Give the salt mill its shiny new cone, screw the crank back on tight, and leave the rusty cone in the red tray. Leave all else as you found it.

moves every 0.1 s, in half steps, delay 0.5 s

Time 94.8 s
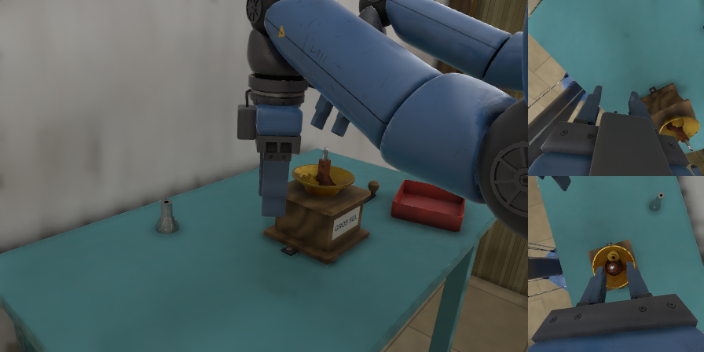C521 R528547428462588473437497578037e609512392 L506558373500600500494500600050e547519307

R499532498
R500520500
R502510499
R502504499
hold
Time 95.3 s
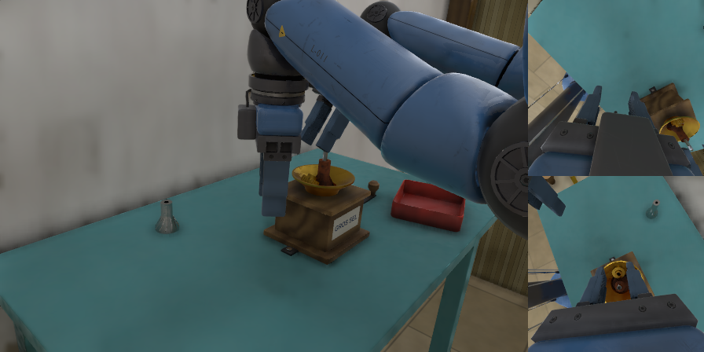C521 R524554423455585471446500584037e611514389 L506558373500600500494500600050e547519307

hold
hold
hold
R501510502
R501524502
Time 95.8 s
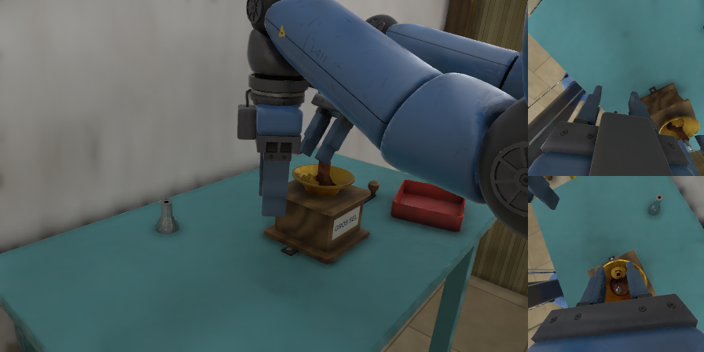C521 R524557423455585471446500584037e611514389 L506558373500600500494500600050e547519307

R504536502
R504540502
R501534502
R497522499
R499514498
R499508498
R499504498
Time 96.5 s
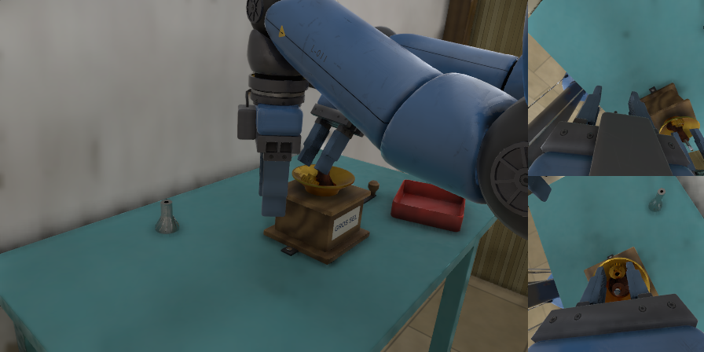C521 R524565423456585471445500584037e612514389 L506558373500600500494500600050e547519307

hold
R500500500500500500487
hold
hold
hold
